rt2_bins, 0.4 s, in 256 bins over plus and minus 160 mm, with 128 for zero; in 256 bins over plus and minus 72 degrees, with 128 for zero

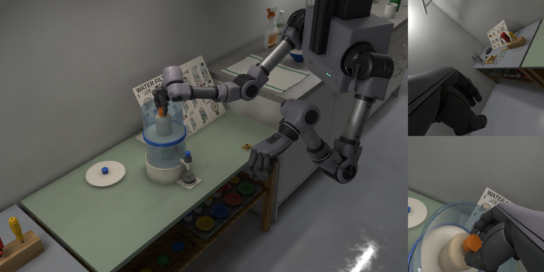R 642 -289 332, -1 1 -100, 19 -98 -1, 29, tips 15 25 124, 23 70 125, 5 68 125, -12 43 56, -28 40 51. L 494 360 437, 25 26 -93, -97 -1 -26, 24, tips 15 -27 124, 22 -67 126, 5 -66 125, -11 -40 66, -27 -38 59. Base. Camera 945 1213 1245, -25 -78 -57, -95 33 -3

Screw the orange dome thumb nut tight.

0 128 127 128 128 128 211 171 128 128 128 128 128 128 128 129 128 128 128 128 128 128 128 128 128 128 128 128 128 190 128 128 128 128 128 128 128 128 128 128 128 128 128 128 128 128 128 128
